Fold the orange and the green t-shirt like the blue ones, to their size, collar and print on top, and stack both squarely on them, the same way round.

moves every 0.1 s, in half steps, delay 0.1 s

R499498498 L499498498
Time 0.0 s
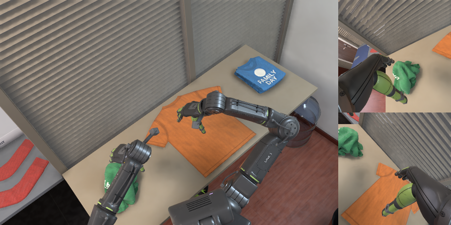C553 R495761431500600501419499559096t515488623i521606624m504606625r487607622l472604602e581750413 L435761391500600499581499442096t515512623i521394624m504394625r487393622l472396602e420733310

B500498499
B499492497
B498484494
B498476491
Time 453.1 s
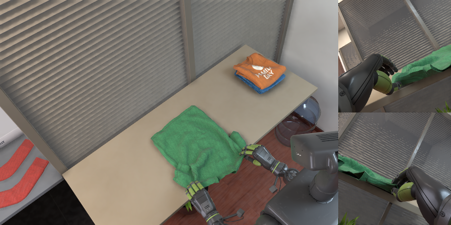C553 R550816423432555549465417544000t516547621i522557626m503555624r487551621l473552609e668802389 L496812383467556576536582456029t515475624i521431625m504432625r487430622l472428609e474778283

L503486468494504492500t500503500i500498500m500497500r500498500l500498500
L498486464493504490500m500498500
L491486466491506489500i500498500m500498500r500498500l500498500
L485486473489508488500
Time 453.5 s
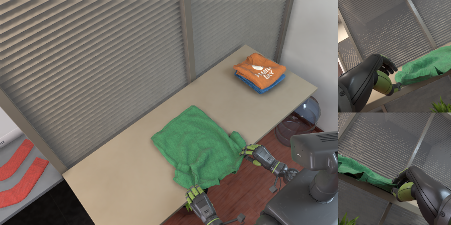C553 R550816423432555549465417544000t516547621i522557626m503555624r487551621l473552609e668802389 L497810377472561574540578451034t514478624i521429625m504428625r487428622l472426609e472771276

L479484477484510489500
L472482482480514488500
L466482486475516487500
L460480487472518488500
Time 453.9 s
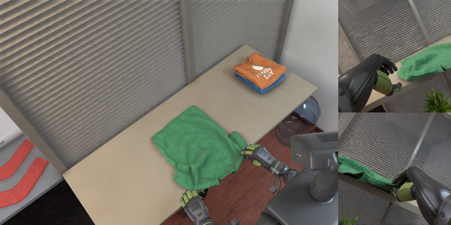C553 R550816423432555549465417543000t516547621i522557626m503555624r487551621l473552609e668802389 L492807371484571569542568440036t514478624i521427625m504427625r487427622l472425609e471757267

L458480488472518488500
L453482491472518488500
L454482493476516489500
L464484496482512491500
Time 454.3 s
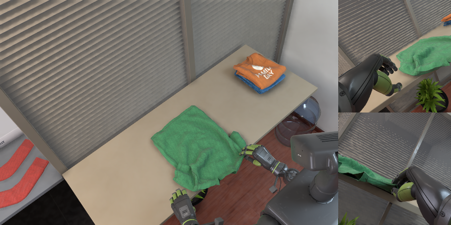C553 R550816423432555549465417543000t516547621i522557626m503555624r487551621l473552609e668802389 L485805368497583555539552424036t514478624i521427625m504427625r487427622l472425609e474741259

L477488500490508493500
L491492502
L499496502
hold
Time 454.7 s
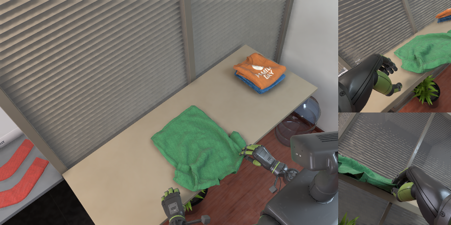C553 R550816423432555549465417543000t516547621i522557626m503555624r487551621l473552609e668802389 L478802367506589546535541416036t514478624i521427625m504427625r487427622l472425609e475738256

hold
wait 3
L501500502
hold
hold
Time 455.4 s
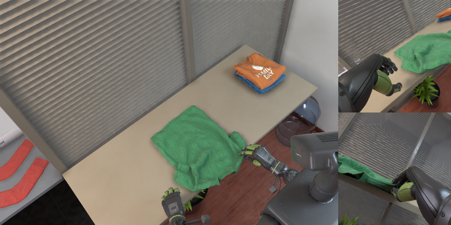C553 R550816423432555549465417543000t516547621i522557626m503555624r487551621l473552609e668802389 L478802368506589546535541416036t514478624i521427625m504427625r487427622l472425609e475738257

L501498504498498499500
L501498511496496499500
L498496520494492498500
L496496528492486498500
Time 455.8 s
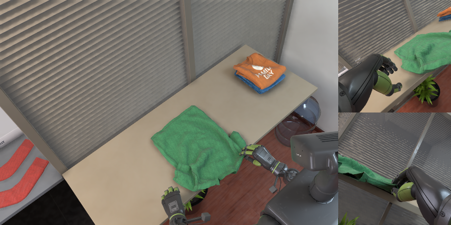C553 R550816423432555549465417543000t516547621i522557626m503555624r487551621l473552609e668802389 L478802369506590544537539416036t514478624i521427625m504427625r487427622l472425609e474739258

L498496537488482497500
L496496545483478493500
L496498551481474493500
L495498553479472494500
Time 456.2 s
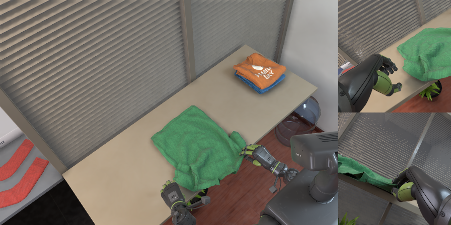C553 R550816423432555549465417543000t516547621i522557626m503555624r487551621l473552609e668802389 L477802377504594535550528418036t514478624i521427625m504427625r487427622l472425609e470746266

L496496551479472494500e468534591
L496496549479472492500
L498498545479472492500
L498498543479472494500
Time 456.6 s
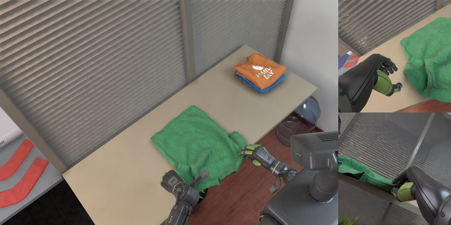C553 R550816423432555549465417544000t516547621i522557626m503555624r487551621l473552609e668802389 L476802386503597522565515426036t514478624i521427625m504427625r487427622l472425609e463754285

L498498543482474497500
L501504542484476498500
L503514540487478501500
L505524541489480503500
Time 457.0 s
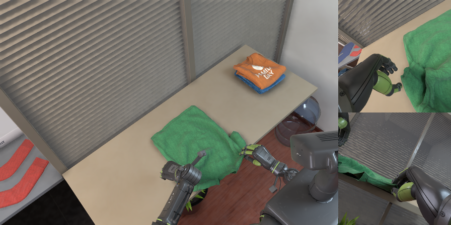C553 R550816423432555549465417544000t516547621i522557626m503555624r487551621l473552609e668802389 L476803396504600508580502440036t514478624i521427625m504427625r487427622l472425609e462758305

L505532535491482504500
L504534524491482504500
L503532511493488502500
L501526502
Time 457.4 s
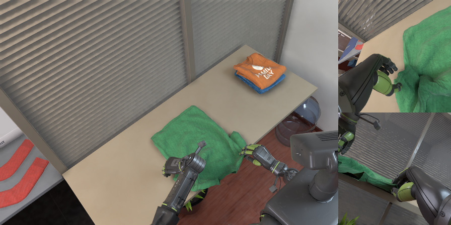C553 R550816423432555549465417544000t516547621i522557626m503555624r487551621l473552609e668802389 L476811403501600500587499452036t514478624i521427625m504427625r487427622l472425609e464763319

L501520498500498500500
L501514498e500500500
L501508498
L500504500
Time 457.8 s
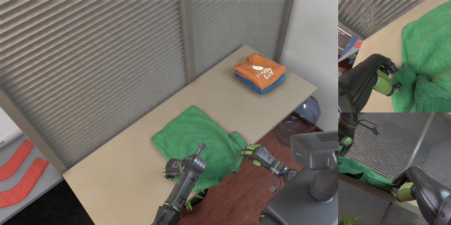C553 R550816423432555549465417544000t516547621i522557626m503555624r487551621l473552609e668802389 L476815403501600500588499453036t514478624i521427625m504427625r487427622l472425609e465765321

hold
hold
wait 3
L501496496
hold
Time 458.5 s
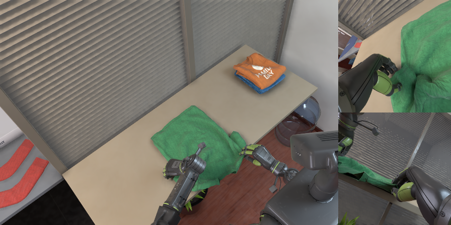C553 R550816423432555549465417544000t516547621i522557626m503555624r487551621l473552609e668802389 L476816403501600500588499453036t514478624i521427625m504427625r487427622l472425609e465765321

hold
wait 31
L501500498
L501502498
L501504498
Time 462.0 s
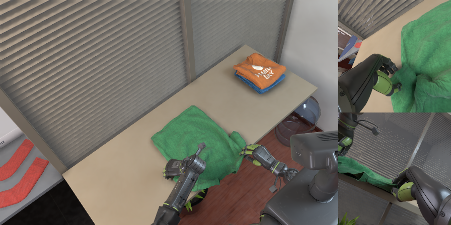C553 R550816423432555549465417544000t516547621i522557626m503555624r487551621l473552609e668802389 L476816403501600500588499453036t514478624i521427625m504427625r487427622l472425609e465765320

L502504499
L502504499
L501504498
L501504498
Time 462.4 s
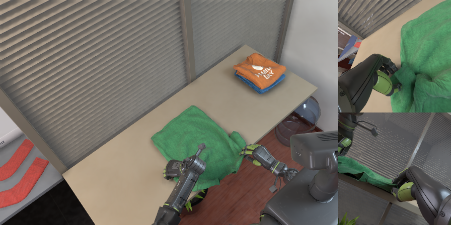C553 R550816423432555549465417544000t516547621i522557626m503555624r487551621l473552609e668802389 L476817403501600500588499453036t514478624i521427625m504427625r487427622l472425609e465765320

L501504498
L502504499t501501500
L502504499t501498500i500503500m500503500r500503500l500503500
Lt501496500i500501500m500501500r500505500l500505500
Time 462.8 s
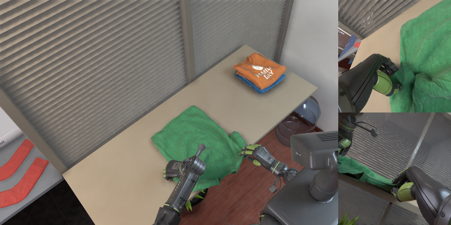C553 R550816423432555549465417544000t516547621i522557626m503555624r487551621l473552609e668802389 L476818403501600500588499453036t514478624i521427625m504427625r487427622l472425609e466766320

L501504498t501498500i500502500m500502500r500502500l500502500
Lt501495500i500502500r500504500l500504500
Lt501501500i500499500m500499500r500500499l501500500
Lt501494499i500502500m500501500r500503500l500503500
Lt502489498i500504499m500503499r500503500
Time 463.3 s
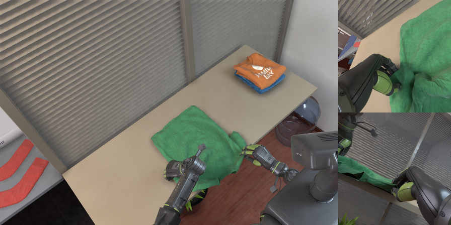C553 R550816423432555549465417544000t516547621i522557626m503555624r487551621l473552609e668802389 L476818403501600500588499453033t514477624i521429625m504429625r487432621l473430609e466766320

Lt502482496i500509499m500505499
Lt500499501i500501501m500502501r500499500l500499500
Lt500499500i500500501m500501500r500502500l500503500
Lt501494498i500504499m500503499r500504500l500504500
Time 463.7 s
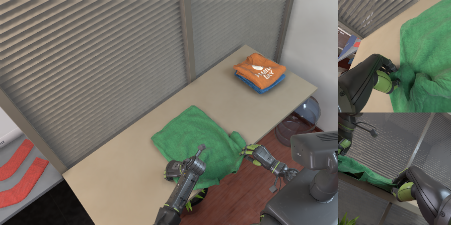C553 R550816423432555549465417544000t516547621i522557626m503555624r487551621l473552609e668802389 L476818403501600500588499453018t515467623i521435625m504433625r487434622l472431609e466766320

L502504499t501493499l501505500
Li500504499m500503500
Lt500497500r500502500
Lt501495499i500503500m500503500r500502500l500502500
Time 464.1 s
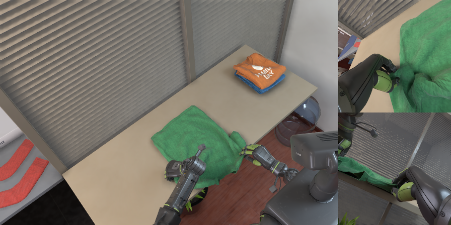C553 R550816423432555549465417544000t516547621i522557626m503555624r487551621l473552609e668802389 L476818403501600500588499453009t516462622i521439624m504436624r487438622l473436609e466766320

Lt501492497i500505499m500504499r500502500
L501504498t501490496i500506498m500504499r500502500l500502500
Lt501488496i499508498m500505499r500503500l500502500
Lt501490496i499507498l500502500
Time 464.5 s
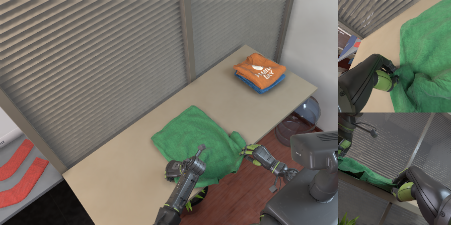C553 R550816423432555549465417544000t516547621i522557626m503555624r487551621l473552609e668802389 L476818403501600500588500453000t516456620i521442623m504440623r487441622l473439609e466766320

Lt501491497l500502500
Lt501488495i500509497m500503499r500502500l500502500
L501504496t502487495i500510497l500502500
Lt502485493i500511496m501504499
Lt502483492i499513496m501505499r500501500l500501500
Lr500501500l500501500
Lt502482491m500505498r500502500l500501500
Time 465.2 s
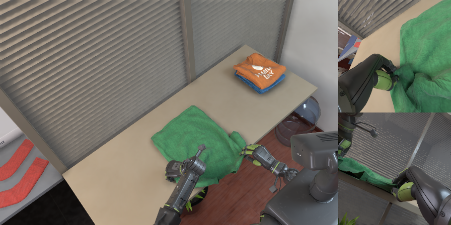C553 R550816423432555549465417544000t516547621i522557626m503555624r487551621l473552609e668802389 L476818403501600501588500453000t516456621i521442624m505444624r487444622l472442609e466766320

Lt502481491i499514495m500505498l500502500
hold
Lm500505498r500501500
Lt502480491i500515495l500501500
Lm500506498
Li499515494r500501500
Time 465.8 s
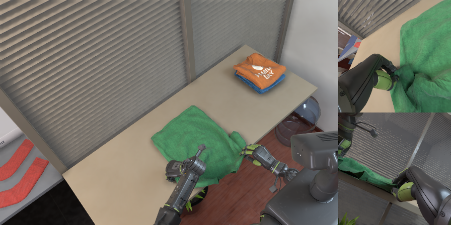C553 R550816423432555549465417544000t516547621i522557626m503555624r487551621l473552609e668802389 L476818403500600501588500453000t517456622i521443625m504445624r487447622l472445609e466766320

Lt502479490i498516494r500502500l500501500
Lm501506498
Ll500501500
L501502496498498499500t502478489
L500498494498496499500m500506497l500501500
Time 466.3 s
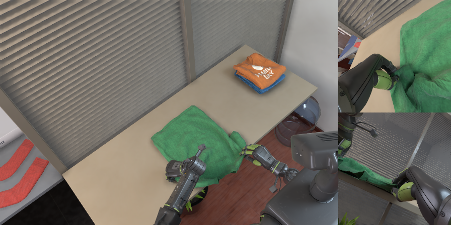C553 R550816423432555549465417544000t516547621i522557626m503555624r487551621l473552609e668802389 L476818403500600501588500453000t516456622i521443625m504445624r487448622l472446609e466766320

L496492491498490499500
L493484488500486500500
L492476485500482500500i499517493
L491476481499478502500
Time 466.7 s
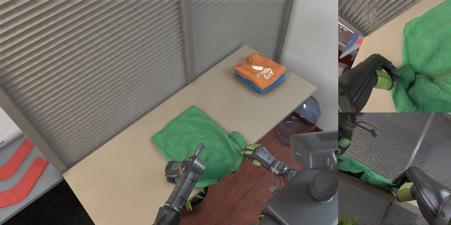C553 R550816423432555549465417544000t516547621i522557626m503555624r487551621l473552609e668802389 L475817401501600500591499459000t516456622i521443625m504446624r487449622l472447609e466766320

L490484478499476502500
L488494478500474500500r500501500
L487500473498474499500
L487500471498474499500
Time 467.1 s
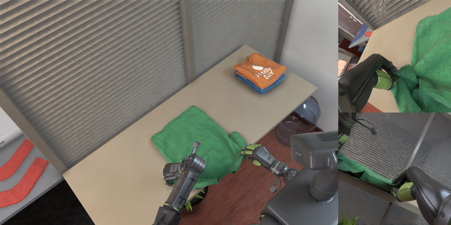C553 R550816423432555549465417544000t516547621i522557626m503555624r487551621l473552609e668802389 L472814397500600500597500475000t516456622i521443625m504446624r487449622l472447609e466766320

L487500471500474500500
L489500472500474500500
L490502470500474500500e499500496
L490502470499474502500
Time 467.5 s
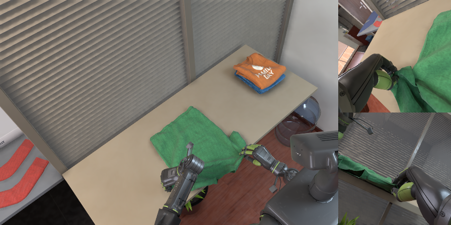C553 R550816423432555549465417544000t516547621i522557626m503555624r487551621l473552609e668802389 L470814391501600500600499495000t516456622i521443625m504446624r487449622l472447609e466767319

L492504471499474502500
L496504472500478500500
L496504476500482500500e498498493
L497504480498486499500e497492497
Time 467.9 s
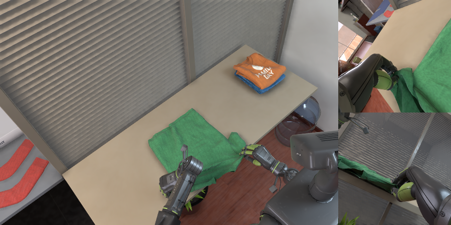C553 R550816423432555549465417544000t516547621i522557626m503555624r487551621l473552609e668802389 L468815386500600500599500513000t516456622i521443625m504446624r487449622l472447609e466768317

L499502487498492499500e496490499
L500500494500496500500e496490499
hold
hold
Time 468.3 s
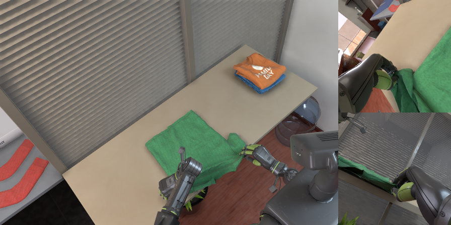C553 R550816423432555549465417544000t516547621i522557626m503555624r487551621l473552609e668802389 L467816383500600499598500520000t516456622i521443625m504446624r487449622l472447609e465766317

hold
L502498499
Rt503518491 L504498499e497490503
R502498499t502511495i498487495m501496499r500501500l499502500 L506498500e496486505
R503498497t500497501i498496498m501502500r500507501l500506500 L506498500e496488505
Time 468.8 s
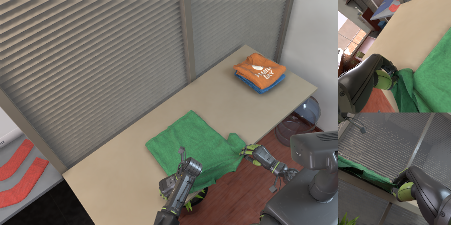C553 R550816423432555549465417544000t516547621i522557626m503555624r487551621l473552609e668802389 L467816383500600499598500520000t516456622i521443625m504446624r487449622l472447609e465765317

R503496497t499487503i499503500m501505501r501508500l500509500 L508498500e496488505
R503496497t500483504i499505500m500507501r501508500l500509500 Le496488505
R503496497t500483503i499507500m500507501r500508500l500507500 L504496499
R505496495t500491501i500505500m500505500r500506500l500506500
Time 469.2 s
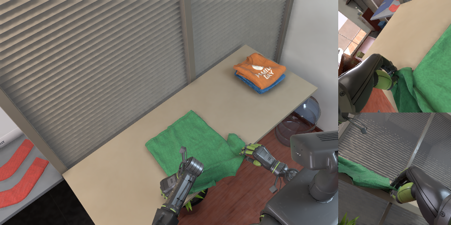C553 R550816423432555549465417544008t515536624i521560625m504560625r488559621l473561609e668801389 L468816383500600499598500520000t516456622i521443625m504446624r487449622l472447609e464763318

R506494493t500495500i500505500m500504500r500506500l500506500
R509494492i500504500m500504500r500505500l500505500
R510494493t500497500i500504500m500504500r500505500l500505500
R515492492498498499500t500496500i500504500m500504500r500504500l500504500
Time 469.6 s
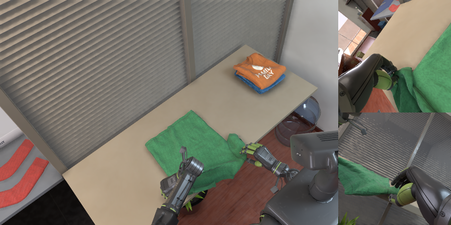C553 R551815422432555549465417544024t515527625i521567625m504566625r488567622l473569609e669801388 L469816383500600499598500520000t516456622i521443625m504446624r487449622l472447609e464762318

R521488493494496498500
R528486496488494497500t500497500i500502500m500503500r500502500l500502500e529470521
R534484499487494496500e537460529
R536482504488494497500t500498500i500502500m500502500r500502500l500502500
